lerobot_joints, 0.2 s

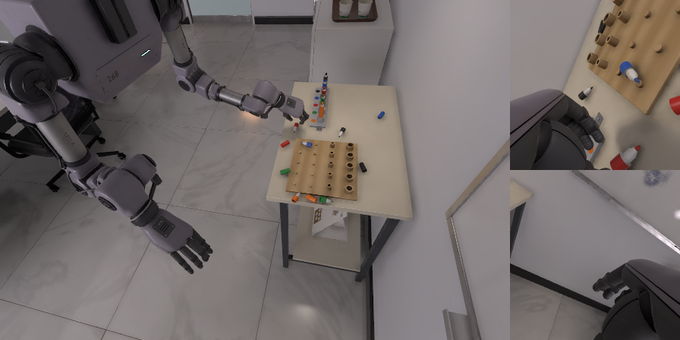R joints -11 4 136 2 -88 3, 380 -280 208, 0 0 -100, 100 0 0, 96, tips 15 -12 123, 26 105 124, 5 106 125, -16 106 122, -40 102 103. L joints -16 12 101 -22 -53 13, 385 428 57, -5 45 -89, -99 -11 0, 31, tips 15 -24 124, 23 -70 126, 5 -70 125, -11 -40 66, -27 -38 60. Torso joints 519. Base. Camera 726 -431 849, -36 52 -77, 88 46 -10
{"right_j1.pos": -11.1, "right_j2.pos": 3.6, "right_j3.pos": 136.4, "right_j4.pos": 2.2, "right_j5.pos": -88.3, "right_j6.pos": 2.6, "right_grip.pos": 100, "right_thumb_x.pos": 15.0, "right_thumb_y.pos": -12.1, "right_thumb_z.pos": 123.1, "right_index_x.pos": 25.9, "right_index_y.pos": 105.4, "right_index_z.pos": 124.4, "right_middle_x.pos": 5.0, "right_middle_y.pos": 106.3, "right_middle_z.pos": 125.3, "right_ring_x.pos": -16.1, "right_ring_y.pos": 106.2, "right_ring_z.pos": 121.7, "right_little_x.pos": -39.7, "right_little_y.pos": 102.0, "right_little_z.pos": 103.2, "left_j1.pos": -15.6, "left_j2.pos": 12.3, "left_j3.pos": 100.8, "left_j4.pos": -22.3, "left_j5.pos": -53.0, "left_j6.pos": 12.8, "left_grip.pos": 32, "left_thumb_x.pos": 15.1, "left_thumb_y.pos": -24.3, "left_thumb_z.pos": 124.4, "left_index_x.pos": 22.5, "left_index_y.pos": -69.8, "left_index_z.pos": 125.5, "left_middle_x.pos": 5.0, "left_middle_y.pos": -70.0, "left_middle_z.pos": 125.1, "left_ring_x.pos": -11.3, "left_ring_y.pos": -40.2, "left_ring_z.pos": 66.5, "left_little_x.pos": -27.1, "left_little_y.pos": -37.7, "left_little_z.pos": 59.8, "t1.pos": 518.7, "forward.pos": 0.0, "left.pos": 0.0, "turn_left.pos": 0.0}

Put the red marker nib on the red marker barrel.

{"right_j1.pos": -11.1, "right_j2.pos": 3.6, "right_j3.pos": 136.4, "right_j4.pos": 2.2, "right_j5.pos": -88.2, "right_j6.pos": 2.6, "right_grip.pos": 100, "right_thumb_x.pos": 15.0, "right_thumb_y.pos": -12.0, "right_thumb_z.pos": 123.1, "right_index_x.pos": 25.9, "right_index_y.pos": 105.4, "right_index_z.pos": 124.4, "right_middle_x.pos": 5.0, "right_middle_y.pos": 106.3, "right_middle_z.pos": 125.3, "right_ring_x.pos": -16.1, "right_ring_y.pos": 106.2, "right_ring_z.pos": 121.8, "right_little_x.pos": -39.7, "right_little_y.pos": 102.0, "right_little_z.pos": 103.2, "left_j1.pos": -15.5, "left_j2.pos": 12.3, "left_j3.pos": 98.8, "left_j4.pos": -22.9, "left_j5.pos": -51.2, "left_j6.pos": 13.7, "left_grip.pos": 32, "left_thumb_x.pos": 15.0, "left_thumb_y.pos": -24.3, "left_thumb_z.pos": 124.4, "left_index_x.pos": 22.5, "left_index_y.pos": -69.5, "left_index_z.pos": 124.7, "left_middle_x.pos": 5.0, "left_middle_y.pos": -70.1, "left_middle_z.pos": 125.1, "left_ring_x.pos": -11.3, "left_ring_y.pos": -40.2, "left_ring_z.pos": 66.7, "left_little_x.pos": -27.1, "left_little_y.pos": -36.9, "left_little_z.pos": 59.3, "t1.pos": 518.7, "forward.pos": 0.3, "left.pos": -0.1, "turn_left.pos": 0.0}
